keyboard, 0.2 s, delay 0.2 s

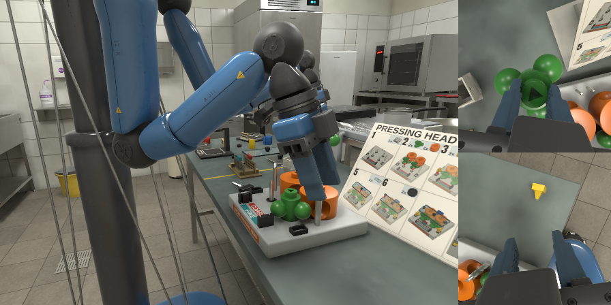R 145 174 397, 32 94 -11, -67 14 -73, 44. L 319 175 913, 34 94 -2, -10 2 -100, 34. Base. Camera 1208, -1 28 96, 100 3 0

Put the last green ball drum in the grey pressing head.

L> a40 s28 k1 e1 x9
